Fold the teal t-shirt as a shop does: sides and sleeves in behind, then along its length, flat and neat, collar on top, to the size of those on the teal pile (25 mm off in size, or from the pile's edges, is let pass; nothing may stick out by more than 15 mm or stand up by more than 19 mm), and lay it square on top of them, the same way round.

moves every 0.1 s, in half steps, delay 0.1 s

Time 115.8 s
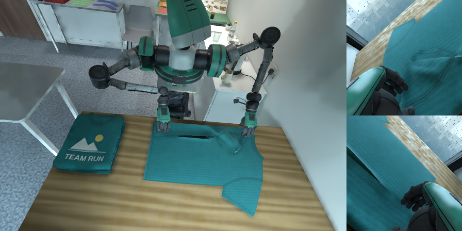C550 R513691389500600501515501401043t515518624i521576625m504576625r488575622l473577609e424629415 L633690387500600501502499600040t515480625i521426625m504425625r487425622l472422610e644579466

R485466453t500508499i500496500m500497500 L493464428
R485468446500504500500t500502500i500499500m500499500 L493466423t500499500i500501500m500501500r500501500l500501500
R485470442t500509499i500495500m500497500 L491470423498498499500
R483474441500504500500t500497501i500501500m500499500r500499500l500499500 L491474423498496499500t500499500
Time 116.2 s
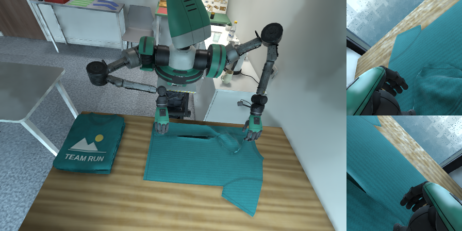C550 R510684380500600501512501401037t515522624i521573625m504574625r488575622l473577609e422625416 L631683373500600501502499600041t515481625i521425626m504425625r487425622l472423609e636572450

R481476440500504500500 L492478419498494499500m500501500
R483482447500504500500t500496501i500502500 L491482427t500499500i500501500r500501500l500501500
R487488462 L493488449498496499500
R493494475498502499500 L496492468496496498500
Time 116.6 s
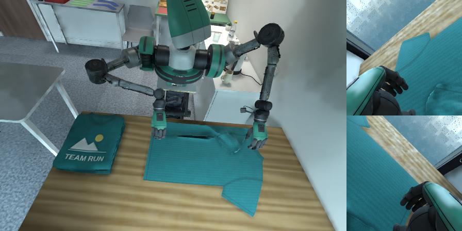C550 R507680368499600501510501400038t515521625i521574625m504573625r488574622l473576609e422623417 L629680357500600501499499600039t515480625i521426626m504426625r487426622l472424609e626568436

R496494483 L501492477e529518508
R495494485 L500494478500498500500e540524512
R495494485500502500500 L498494478e537526511
R494496482 L494496478e527524502
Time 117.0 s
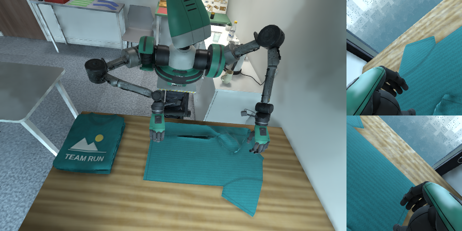C550 R505679365500600500509500400038t515521625i521574625m504573625r488574622l473576609e422623417 L628679353501600500497500600038t515480625i521427626m504426625r487426622l472424609e631572437

R495496481 L496496477500500500500e514516497
R492492471i500499500r500499500l500499500 L493494465e519524491
R485490453500502500500 L490492440500496500500e530546480
R480484433500506500500 L488488417498494499500t500499500m500501501e525554465
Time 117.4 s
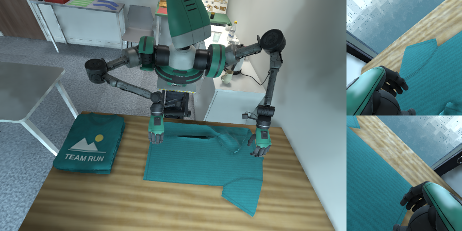C550 R504678359500600501508501400038t515521625i521573625m504573625r488574622l473576609e422622416 L627678346500600501497499600038t515480625i521427626m504426625r487426622l472424609e636578435

R478486426500506500500 L492488410498494499500e505546450
R479490429500504500500t500501500m500499500 L489490411498496499500i500501500m500501500r500501500l501501500e489538443
R481492431498504499500 L487490415498496499500e486540445
R482492434498504499500 L488492419498494499500e482538445
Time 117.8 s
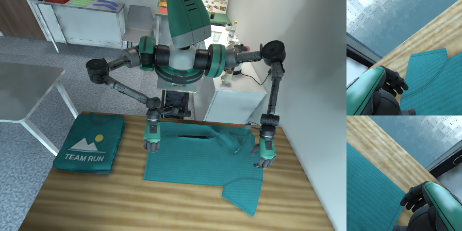C550 R500675345500600501505501400037t515521625i521573625m504573625r488573622l472575609e425621413 L625675329500600501494499600037t515479625i521427626m504427626r487427622l472425609e636588425

R483492437497504501500 L490492425498494499500e480538449
R485494442499504502500i500499500r500499500l500499500 L490494429498494499500t500499500m500501500l500501500e476538449
R485498446500504500500 L491498433
R487494447498504499500 L492494436498496499500
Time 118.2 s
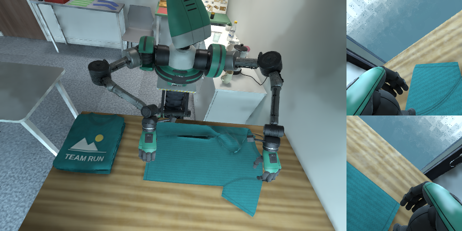C550 R497674332500600501502501400036t515521625i521572625m504572625r488573622l472575609e429621410 L623674314500600501489499599036t515479625i521428626m504428625r487427622l473425609e631596414

R487496452498504499500 L494494441498496499500
R490498455t500501500m500499500l500499500 L494496446498496499500i500501500r500501500
R489498459499504502500 L495498450498496499500
R492498462 L493498454498496499500
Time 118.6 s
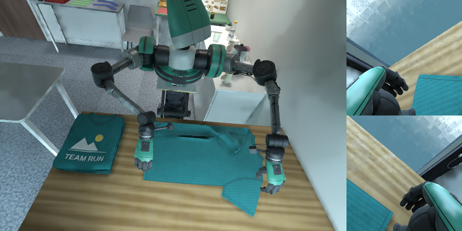C550 R494673322500600501500501400035t515522625i521572625m504572625r488572622l472574609e434622407 L621674302500600501487499599035t516478625i521428626m504429625r487428622l473426609e623602406

R492498467 L493496460e471538471
R495500474498502499500 L494498472500498500500e482538482
R496500488 L501500487e493524491
hold
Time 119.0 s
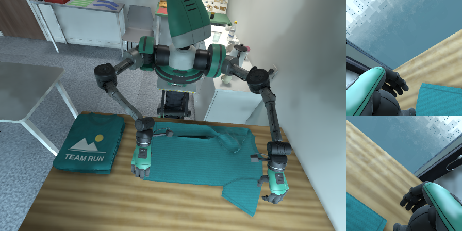C550 R493673316500600501498501400035t515522625i521572625m504571625r488572622l472574609e437622405 L620674295500600501485499599035t516478625i521429626m504429625r487428622l473426609e619609401

hold
L500496500
hold
hold
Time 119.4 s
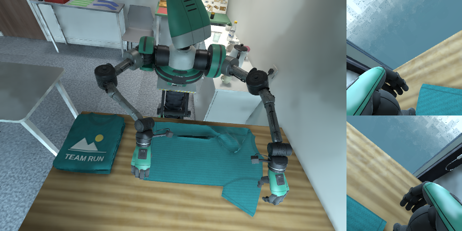C550 R493673316500600500498500400035t515522625i521572625m504571625r488572622l472574609e437622405 L620673294500600501485499599035t516478625i521429626m504429625r487428622l473426609e619609401

R500504500 L500506500
R500520500502500501500e500522496 L500522500e507520499
R500542500e495546491 L498542499e514538497
R501560498e491566490 L500560500503500499500e519550495
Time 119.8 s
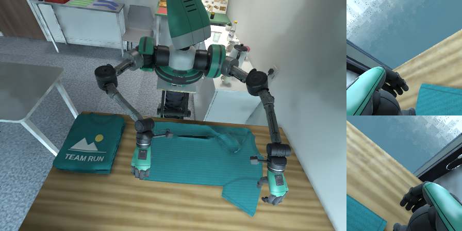C550 R493678316500600501498501400035t515522625i521572625m504571625r488572622l472574609e436626404 L620678295500600501485499599035t516478625i521429626m504429625r487428622l473426609e620613401

R502556496e489568491 L501558498e519546495
R501544498e489562491 L499544497e520538498
R499532502e487558490 L499532502e522532500
R498516504e486552492 L500516504497500501500e523526503
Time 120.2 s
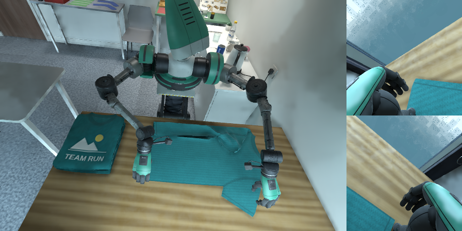C550 R493688315500600501498501400035t515522625i521572625m504571625r488572622l472574609e434639402 L620689294501600502485499599035t516478625i521429626m504429625r487428622l473426609e624622400

R501500503498500499500e491530496 L501498503
Re495508502
hold
R498502504
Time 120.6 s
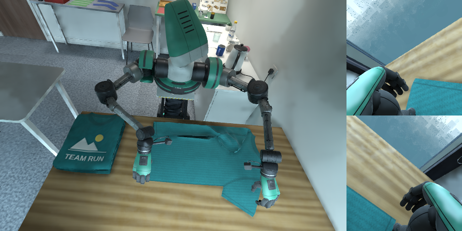C550 R493688316500600500498500400035t515522625i521572625m504571625r488572622l472574609e433643402 L620688294500600500485500599035t516478625i521429626m504429625r487428622l473426609e626623401

hold
hold
R500502504 B502500500
R501500513 B506500500
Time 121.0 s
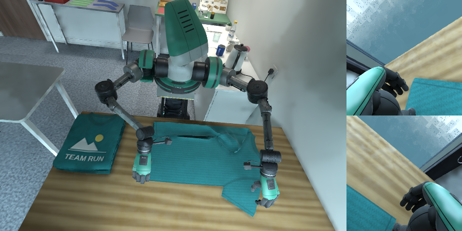C550 R493688316500600500498500400035t515522625i521572625m504571625r488572622l472574609e433643401 L620689294500600501485499599035t516478625i521429626m504429625r487428622l473426609e626623401

R501500520 B510500500
R500502522 B512500500
R501502524 B513500500
R501500529 B514500500
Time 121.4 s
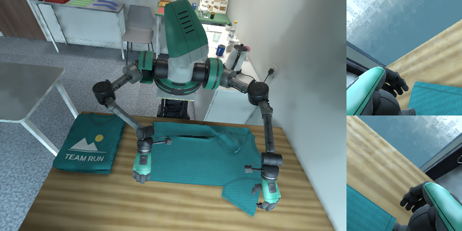C550 R493688316500600500498500400035t515522625i521572625m504571625r488572622l472574609e430643399 L620689290500600501485499599035t516478625i521429626m504429625r487428622l473426609e626623396

R501498529 B514500500
R500500526 B513500500
R501500520 B510500500
R501500513 B507500500
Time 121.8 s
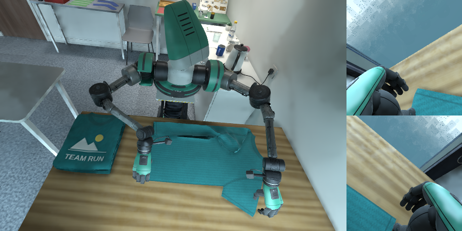C550 R493688316500600500498500400035t515522625i521572625m504571625r488572622l472574609e427643396 L620689284500600501485499599035t516478625i521429626m504429625r487428622l473426609e626623391

R501498509 B504500500
hold
hold
hold
hold
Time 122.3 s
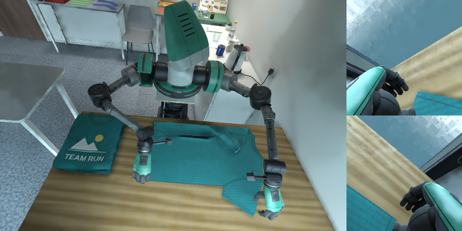C550 R493688316500600500498500400035t515522625i521572625m504571625r488572622l472574609e427643395 L620688283500600501485499599035t516478625i521429626m504429625r487428622l473426609e626623390

R500504500 L497504497
R500510500 L497508492
R500516500 L496512490
R500518500 L496516490
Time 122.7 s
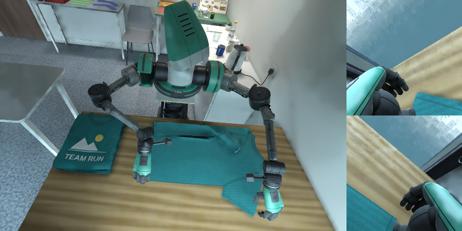C550 R493690316500600500498500400035t515522625i521572625m504571625r488572622l472574609e427644395 L619690282500600501485499599035t516478625i521429626m504429625r487428622l473426609e625624389

R500518500 L493518491
R499520502 L494520493
R499520502 L498520495
R500520500 L498522495
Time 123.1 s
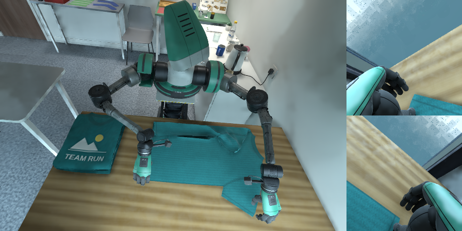C550 R493694316500600500498500400035t515522625i521572625m504571625r488572622l472574609e427646395 L618694280500600501485499599035t516478625i521429626m504429625r487428622l473426609e622627387

R501520498 L497522497
R500520500 L496520498
R499518502 L498518499
R500512500 L500516500
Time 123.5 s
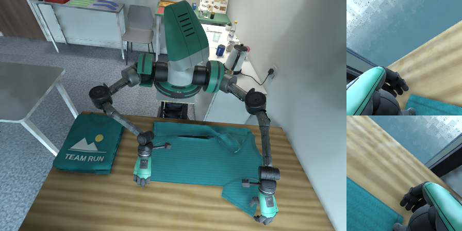C550 R493698315500600500498500400035t515522625i521572625m504571625r488572622l472574609e427647395 L618698280500600501485499599035t516478625i521429626m504429625r487428622l473426609e621629386

R500506500 L500510500
R500502500
hold
hold
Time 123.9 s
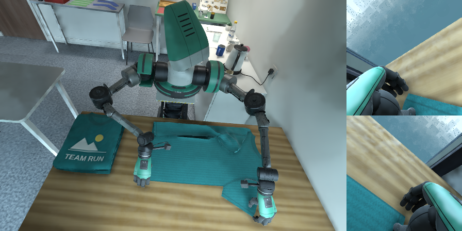C550 R493699315500600500498500400035t515522625i521572625m504571625r488572622l472574609e427648395 L617700280500600501485499599035t516478625i521429626m504429625r487428622l473426609e621630385

hold
R500506500 L501506503
R500512500 L501512503
R500516500 L500516500
R499514502 L500514500
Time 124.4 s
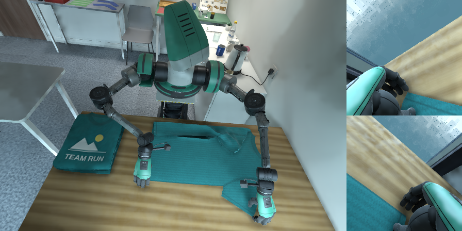C550 R493701315500600500498500400035t515522625i521572625m504571625r488572622l472574609e428648395 L618702280500600501485499599035t516478625i521429626m504429625r487428622l473426609e621631385

R499512502 L500510500
R499512502 L500510500t500499500
R500510500500500500500
Rt500499500 L500508500500500500500t499500500
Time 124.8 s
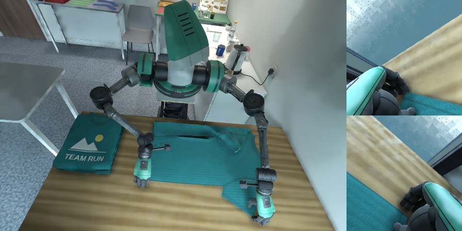C550 R493702315500600500498500400034t515523624i521572625m504571625r488572622l472574609e428649395 L618703280500600500485500599034t515478624i521429626m504429625r487428622l473426609e621632385

hold
R500508500
R500506500t500499500 L501508498
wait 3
Rt500502500i500499500m500499500r500495500l500496500 L500508500t500497500i500502500r500504500l500505500
R499506502t501511498i500494499m500497499r500494500l500495500 L499508502t501490498i500506499m500502499r500506500l500507500
